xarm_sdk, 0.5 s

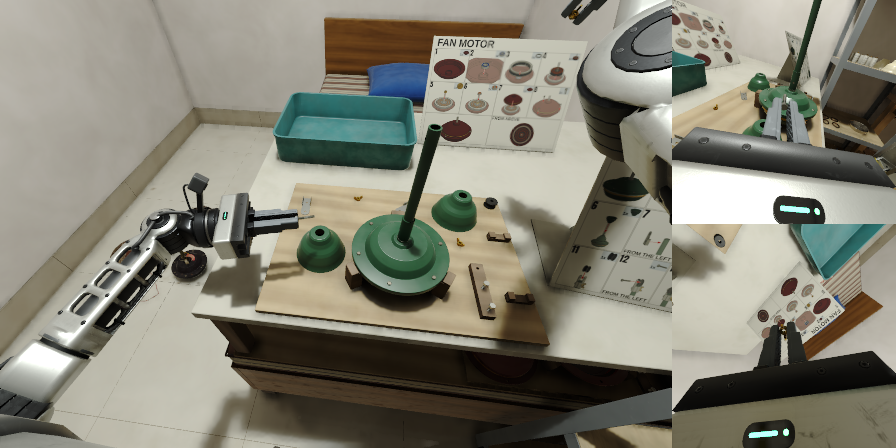R 684 -275 410, 56 5 -83, 41 85 33, 10. L 431 136 150, 28 -96 0, -96 -28 0, 9. Base. Head 8 49. Camera 117 11 512, 65 10 -75, 15 -99 0
right.set_servo_cartesian([684.1, -274.8, 410.3, 158.4, 27.1, 144.0])
right.set_gripper_position(79)
left.set_servo_cartesian([430.8, 136.4, 150.3, 133.8, -89.9, -27.7])
left.set_gripper_position(70)
base.move(0.0, 0.0, 0.0)
head.move(8.4, 48.8)

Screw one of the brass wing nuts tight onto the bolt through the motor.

right.set_gripper_position(0)
left.set_servo_cartesian([442.3, 61.9, 138.7, -88.5, -77.9, -174.0])
left.set_gripper_position(1)
head.move(8.2, 48.7)
